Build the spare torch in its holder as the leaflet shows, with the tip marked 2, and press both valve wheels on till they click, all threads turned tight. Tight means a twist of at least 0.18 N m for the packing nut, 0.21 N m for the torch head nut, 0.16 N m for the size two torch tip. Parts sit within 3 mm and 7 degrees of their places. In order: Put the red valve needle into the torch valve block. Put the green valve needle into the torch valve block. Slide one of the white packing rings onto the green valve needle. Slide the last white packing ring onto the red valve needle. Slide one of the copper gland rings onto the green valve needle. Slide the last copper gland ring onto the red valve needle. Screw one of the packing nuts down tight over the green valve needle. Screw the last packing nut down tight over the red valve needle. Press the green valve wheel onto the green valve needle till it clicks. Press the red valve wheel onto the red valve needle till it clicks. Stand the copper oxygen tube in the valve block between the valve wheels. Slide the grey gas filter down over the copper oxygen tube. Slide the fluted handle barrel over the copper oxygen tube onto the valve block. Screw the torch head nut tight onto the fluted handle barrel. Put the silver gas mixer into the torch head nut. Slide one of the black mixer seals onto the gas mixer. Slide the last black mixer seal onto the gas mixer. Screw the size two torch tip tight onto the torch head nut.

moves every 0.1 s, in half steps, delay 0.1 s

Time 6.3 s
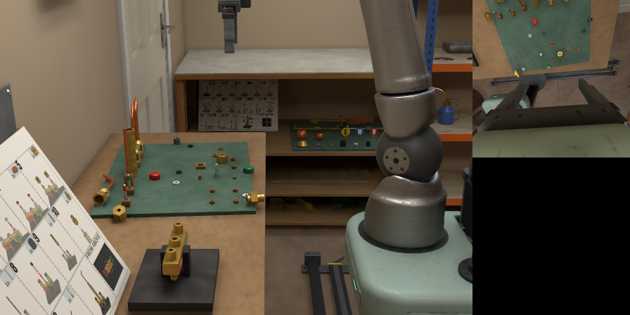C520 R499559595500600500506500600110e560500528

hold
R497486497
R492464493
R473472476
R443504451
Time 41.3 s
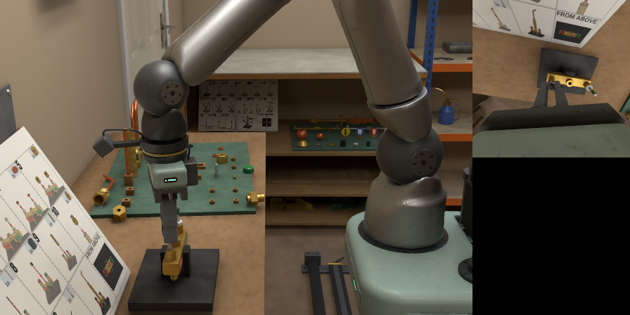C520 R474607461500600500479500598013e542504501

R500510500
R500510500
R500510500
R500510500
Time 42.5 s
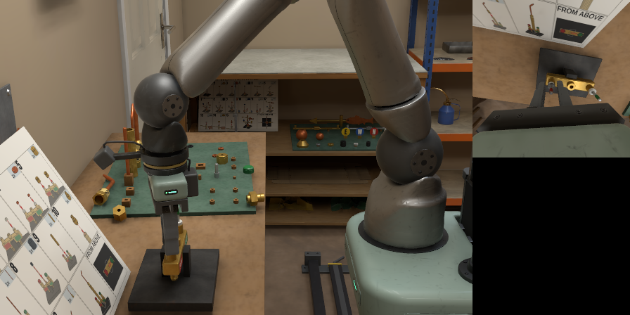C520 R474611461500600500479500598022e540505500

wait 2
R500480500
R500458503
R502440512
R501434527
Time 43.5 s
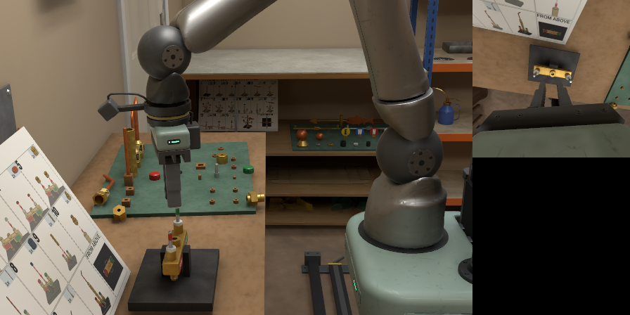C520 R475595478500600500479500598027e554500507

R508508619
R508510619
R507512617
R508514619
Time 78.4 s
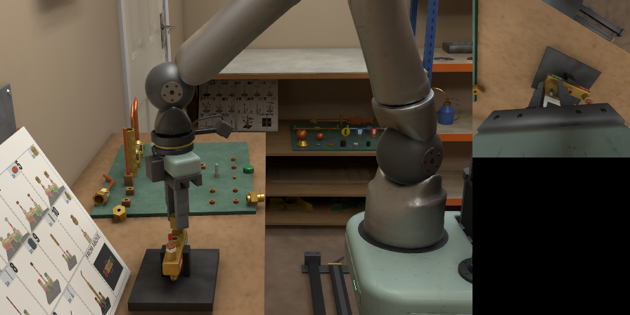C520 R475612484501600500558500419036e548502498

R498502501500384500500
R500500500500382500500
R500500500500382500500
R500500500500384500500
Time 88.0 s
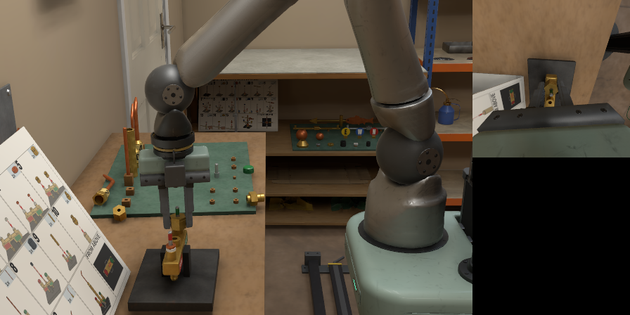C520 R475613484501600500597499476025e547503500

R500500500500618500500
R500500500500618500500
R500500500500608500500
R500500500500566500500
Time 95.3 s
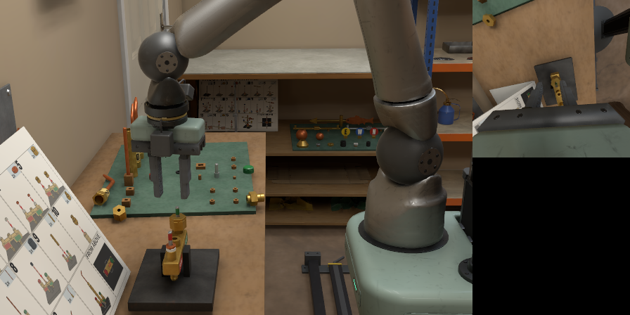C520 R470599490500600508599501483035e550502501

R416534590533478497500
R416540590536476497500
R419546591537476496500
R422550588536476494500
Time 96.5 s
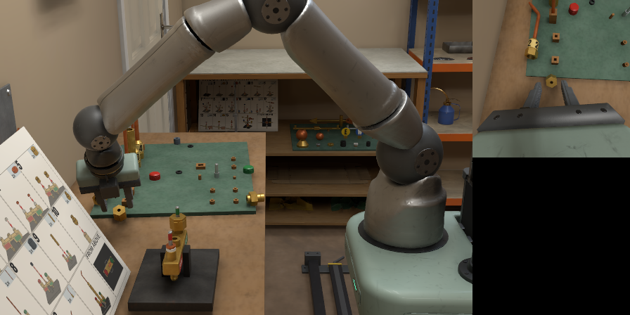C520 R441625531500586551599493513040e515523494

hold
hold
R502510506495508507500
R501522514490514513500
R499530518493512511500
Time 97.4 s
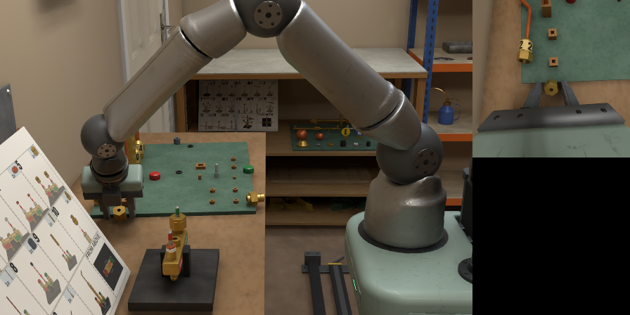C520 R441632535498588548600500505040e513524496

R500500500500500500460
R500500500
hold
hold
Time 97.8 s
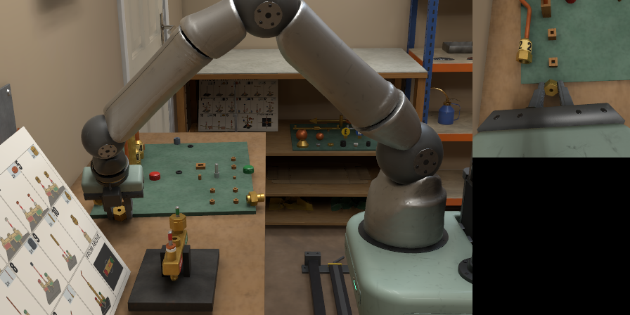C520 R441632535498588548600500505026e513524496

hold
hold
R500480500
R502458496500496497500
R509442482497474487500
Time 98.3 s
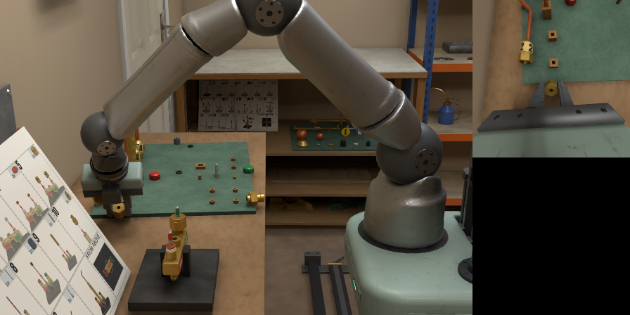C520 R441627535498588548600499507026e515522496

R516438469496450475500
R521446460495438468500
R525458452494430464500
R526468449494426464500
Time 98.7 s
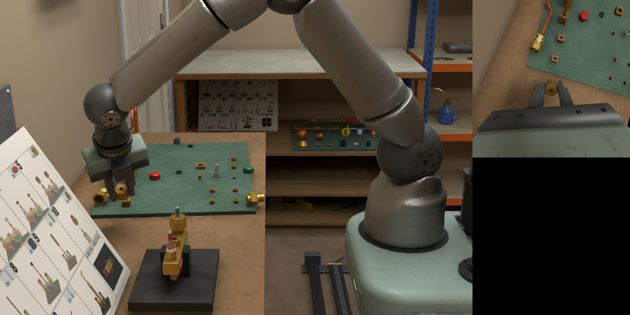C520 R445616526497590542584479550026e524514501

R525472452494426467500
R524478453494426467500
R522480454494426467500
R521480455493426469500
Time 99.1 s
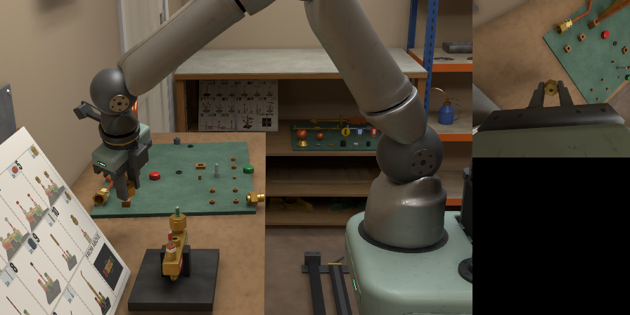C520 R451610515498593536536467587026e529510504

R522482457493424472500
R523482458492424473500
R521482460492424473500
R519482459493422475500
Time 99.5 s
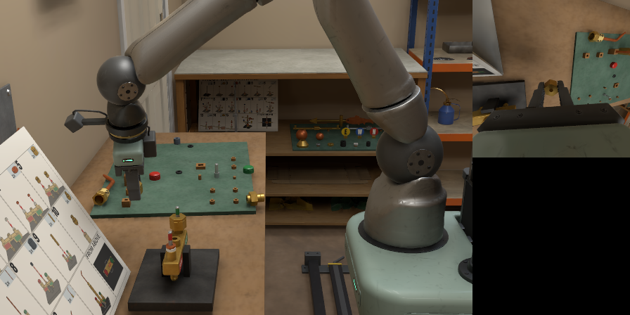C520 R456606504498596528468473591026e534508506

R520484458492422478500
R521484460492422478500
R521484460494422479500
R519484459492422481500
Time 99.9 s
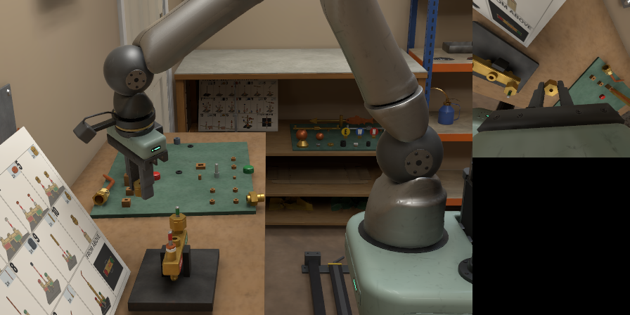C520 R460603496499597523423484562026e538506508

R520482458492422483500
R520482458490420485500
R522482457492420486500
R522482457492420486500
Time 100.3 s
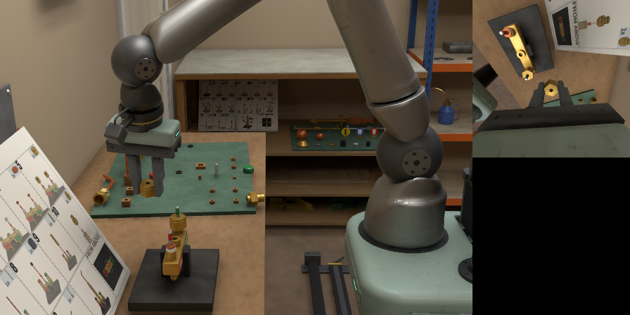C520 R464599487499599515400498508026e541504509

R522482454493420488500
R522484451491420489500
R525482452491420492500
R527482447489420493500
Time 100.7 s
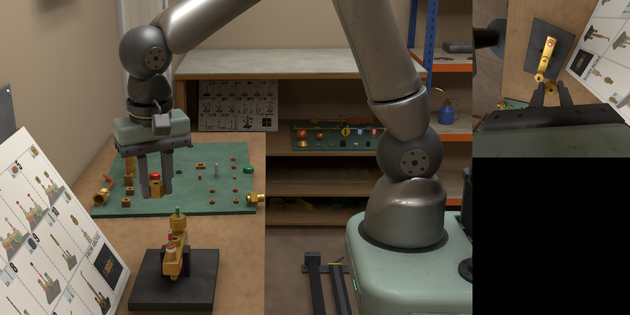C520 R470594475499600507419504442026e544503510

R529484443491420495500
R531496439492422496500
R531510439492428496500
R522532457493450498500e481506505
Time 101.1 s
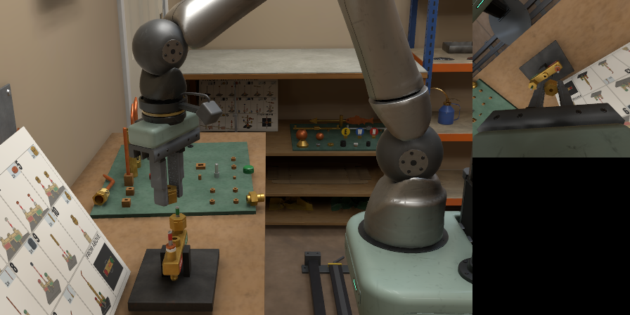C520 R476594463500600502458501409026e545503510

R509546480497474500500
R503536495498490501500
R502516496
R500504500500500500500
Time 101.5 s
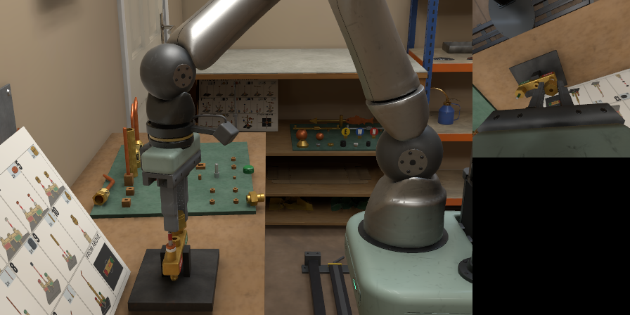C520 R477601460500600500469500405026e542504510

hold
hold
hold
R498500501
R494502502
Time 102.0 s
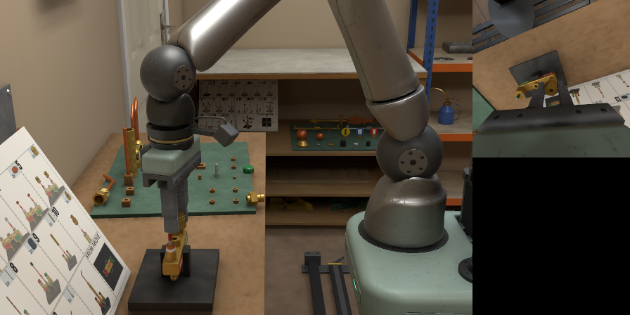C520 R477601460500600500469500405026e541504510

R491502502
R488504502499500498500
R491504502
R491506502
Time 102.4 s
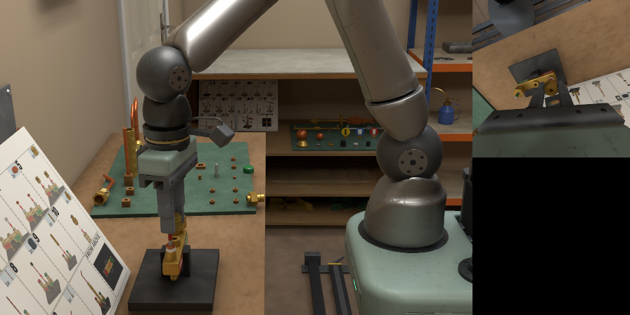C520 R475602461501600500469500405026e539505511

R496506501
R497508500
R500510500
R500510500
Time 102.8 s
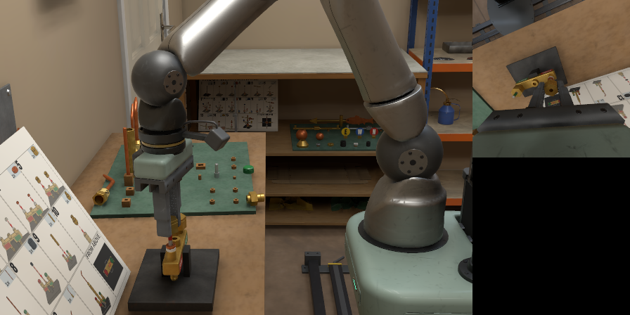C520 R474604461501600499469500405026e538505511

R500510500
R500510500
R500510500
R500510500
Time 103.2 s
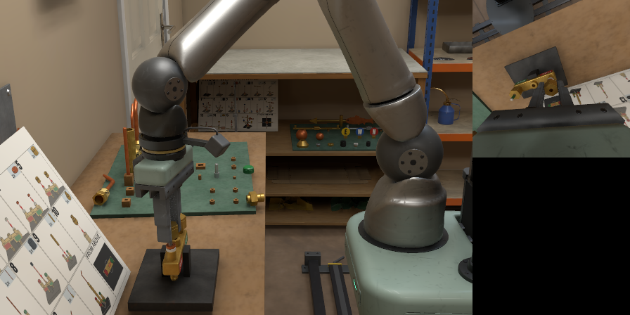C520 R474606461500600500469500405026e537506511

R500512500
R501512502
R501510502
R501508502
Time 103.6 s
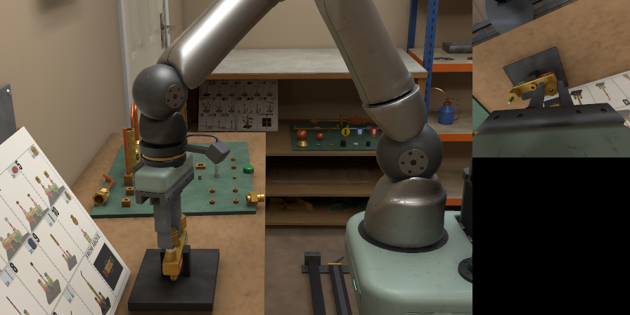C520 R474609461500600499469500405026e536507511

R500508500
R500510500
R500512500
R500510500
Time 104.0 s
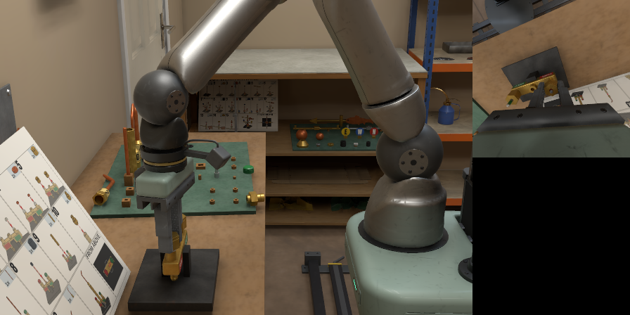C520 R474611461500600499469500405026e534507511

R500510500
hold
R500502500
hold
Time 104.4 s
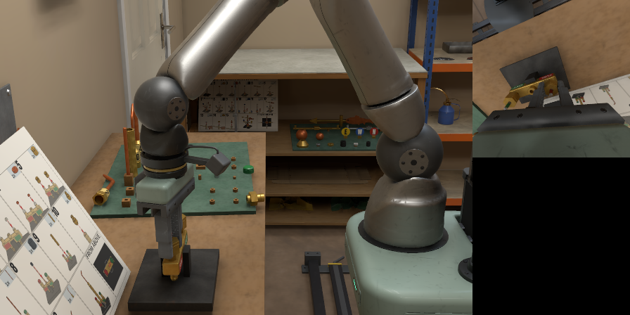C520 R474613461500600500469500405026e534507511

hold
hold
hold
hold
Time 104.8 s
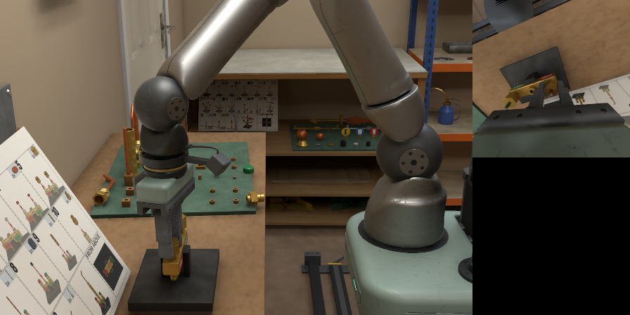C520 R474613461500600500469500405026e534507511

hold
hold
R500502500500548500500
R500502500500598500500
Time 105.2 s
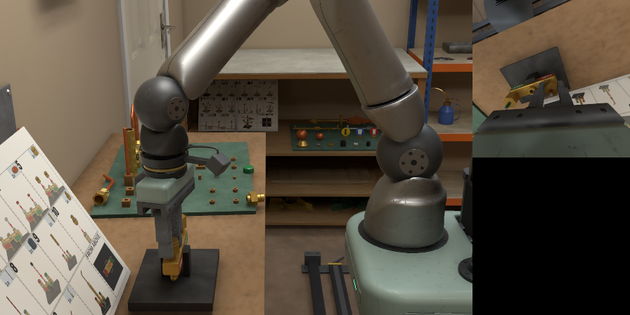C520 R474613461500600500465500406026e534507510

R500502500500616500500
R500502500500616500500
R500502500500616500500
R500502500500616500500
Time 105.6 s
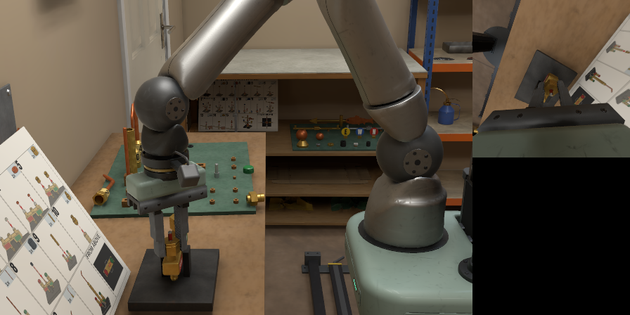C520 R474613461500600499403500478026e537506505

R500502500500616500500
R500502500500616500500
R500502500500616500500
R500502500500616500500
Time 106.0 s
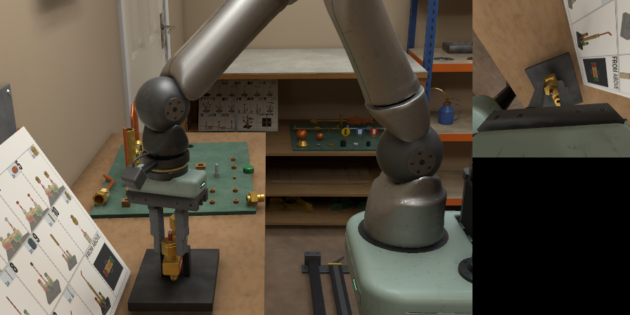C520 R474613461500600500421500561026e540505501

R500502500500616500500
R500502500500616500500
R500502500500616500500
R500502500500616500500
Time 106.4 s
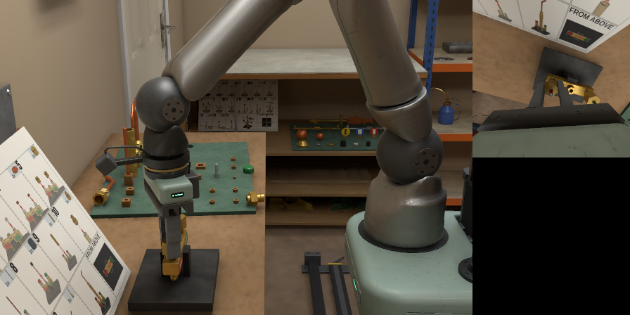C520 R474613461500600500498500600026e541505497

R500502500500616500500
R500502500500616500500
R500502500500618500500
R500502500500616500500
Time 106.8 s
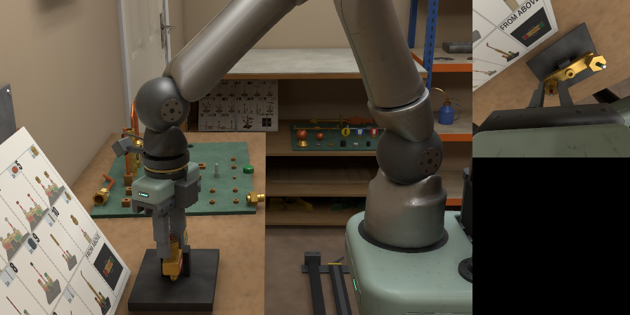C520 R474613461500600500576500564026e543505493

R500502500500616500500
R500502500500616500500
R500502500500616500500
R500502500500616500500
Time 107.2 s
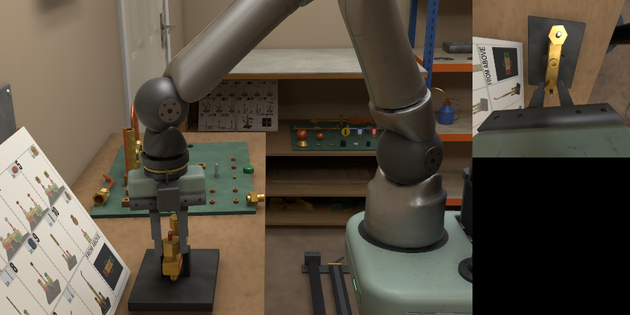C520 R474613461500600500600500493026e544505490

R500502500500618500500
R500502500500608500500
R500502500500566500500
R500502500500524500500
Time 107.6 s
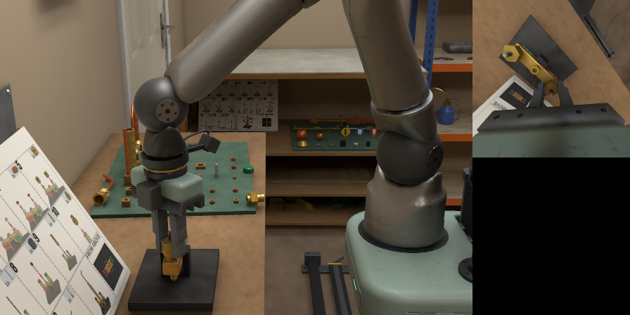C520 R474613461500600500563500423026e546506487

hold
hold
R500502500500448500510
R500502500500398500507
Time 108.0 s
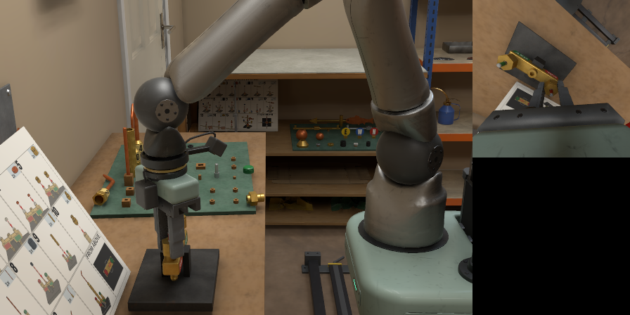C520 R474613461500600500563500422026e545506487

R500502500500382500500
R500500500500382500500
R500500500500382500500
R500500500500382500500
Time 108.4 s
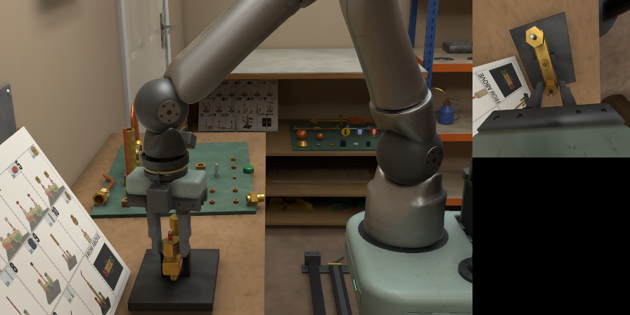C520 R474613461500600501599500511033e544505491

R500500500500382500500
R500500500500384500500
R500500500500384500500
R500500500500382500500
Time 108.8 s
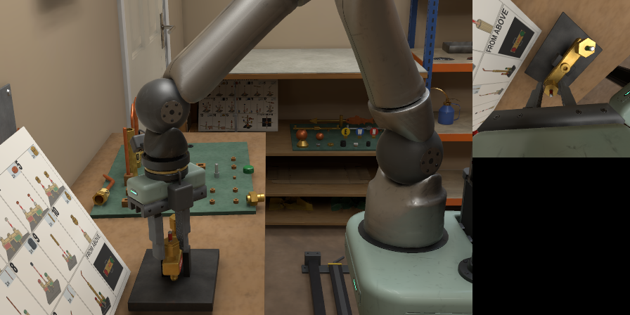C520 R474613461499600500562500578033e542505495

R500500500500382500500
R500500500500382500500
R500500500500382500500
R500500500500382500500
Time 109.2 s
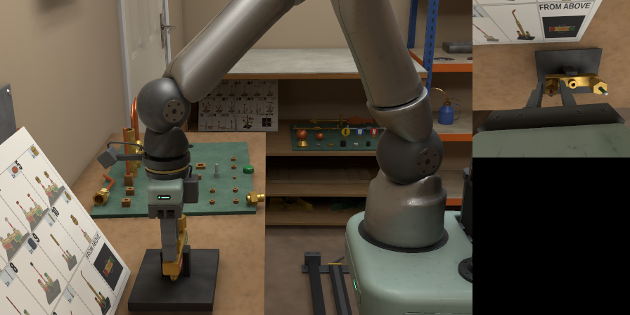C520 R474613461499600500478500597033e541505498

R500500500500382500500
R500500500500382500500
R500500500500382500500
R500500500500384500500
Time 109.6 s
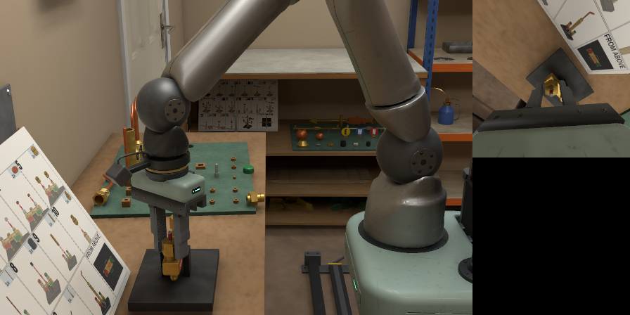C520 R474613461500600499405500532033e539506502

R500500500501384502500
R500500500500384500500
R500500500500382500500
R498502501500382500500
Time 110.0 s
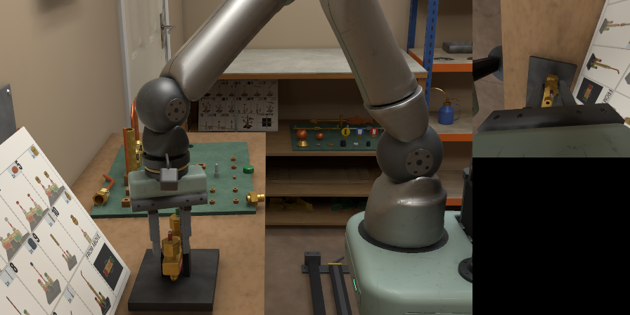C520 R474613461500600499410500456033e536506507

R500500500500382500500
R500500500500400500467
R500500500500482500500
R502500499500570500500
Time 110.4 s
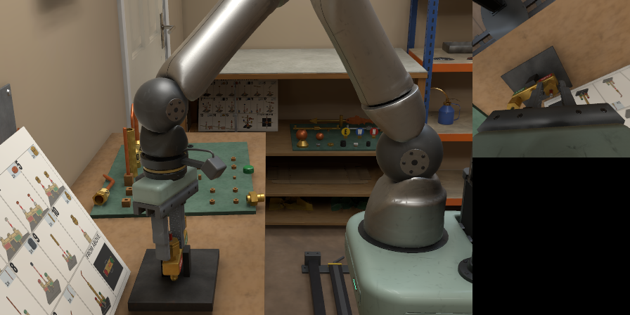C520 R474613461501600500463500407025e534507510

R502500499500610500500
R502500499500618500500
R502500499500620500500
R500500500500618500500
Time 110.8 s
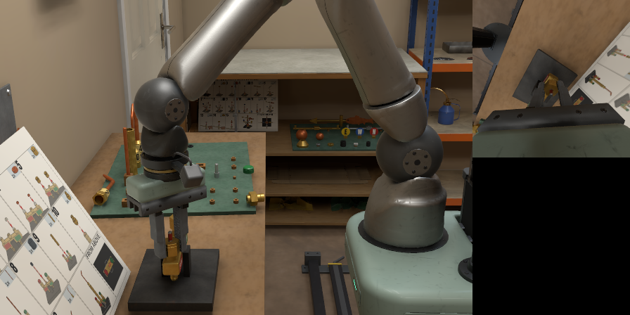C520 R474613461500600499407500462025e537506505

R500500500500616500500
R500500500500618500500
R500502500500618500500
R500502500500618500500
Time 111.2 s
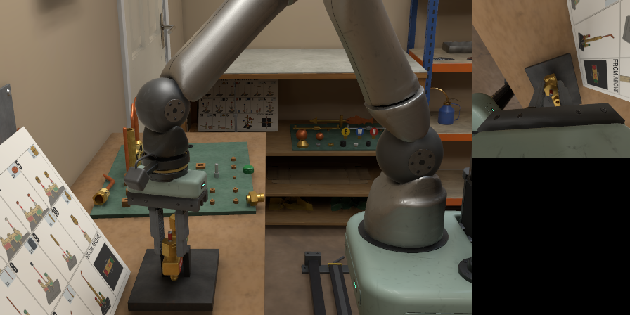C520 R474613461500600499419500559025e539505501

R500500500500618500500
R500500500500618500500
R500500500500618500500
R500500500500616500500
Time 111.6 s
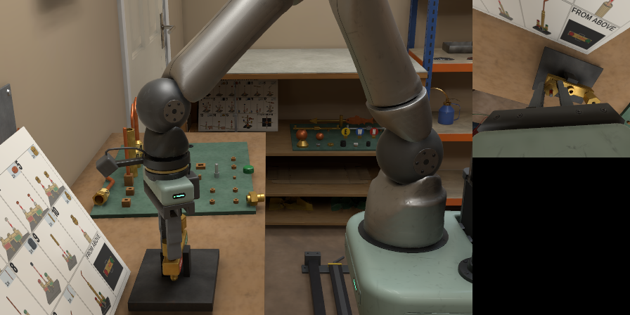C520 R474613461499600500484500599025e541505497

R500500500500616500500
R500500500500618500500
R500500500500618500500
R500500500500618500500
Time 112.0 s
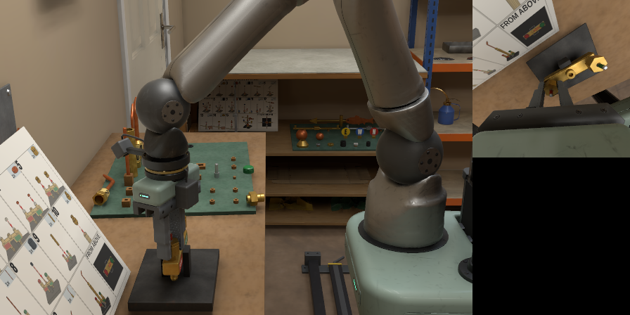C520 R474613461500600501575500566025e543505493

R500500500500618500500
R500500500500618500500
R500500500500618500500
R501500502500618500500
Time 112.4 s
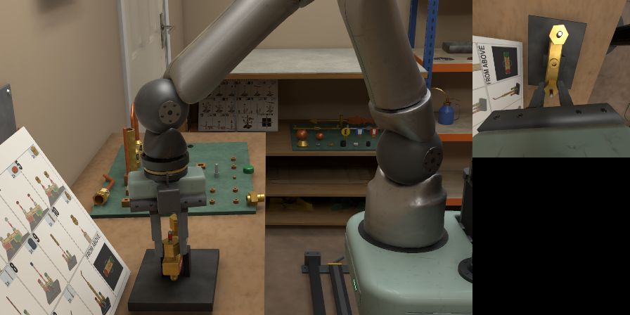C520 R474613461500600501600500493025e544505490

R501502502500618500500
R501500502500608500500
R501500502500568500500
hold
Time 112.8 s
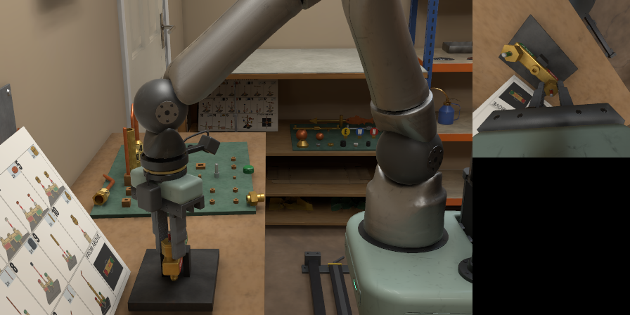C520 R474613461501600500563500422025e546506486

hold
hold
R501500502500450500510
R501500502500400500507
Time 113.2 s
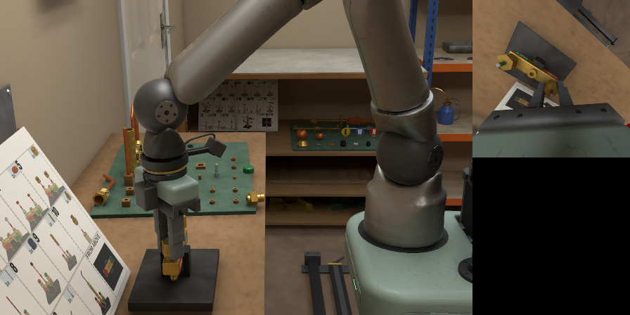C520 R474613461501600500563500423025e545506487

R501500502500382500500
R500500500500380500500
R499500498500382500500
R499500498500382500500
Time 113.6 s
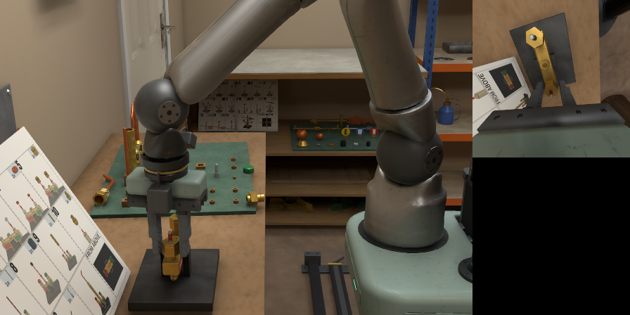C520 R474613461500600501599500511032e544505491

R500500500500382500500
R500500500500382500500
R500500500500382500500
R500500500500382500500
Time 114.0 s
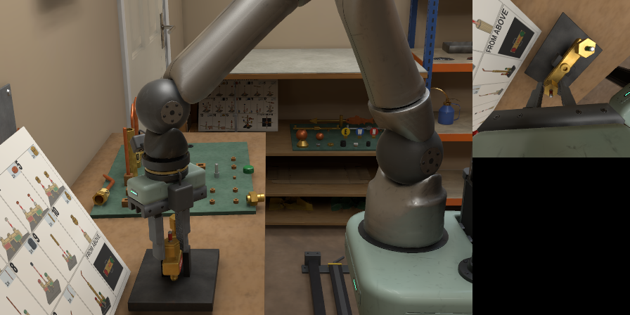C520 R474613461499600501562500578032e542505495

R500500500500384500500
R500500500500384500500
R500502500502382499500
R500500500502382499500
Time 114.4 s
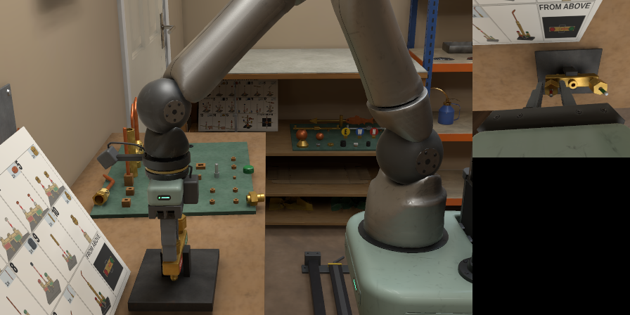C520 R474613461499600500467500594032e541505498

R500500500500382500500
R500500500500384500500
R500500500500382500500
R500500500500382500500
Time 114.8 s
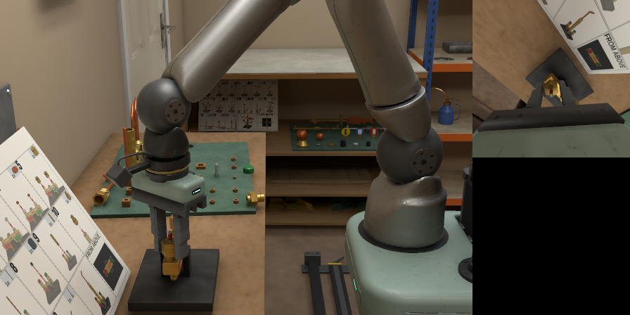C520 R474613461500600500410500543032e539506502

R500500500500384500500
R500500500500382500500
R500500500500382500500
R500500500500384500500
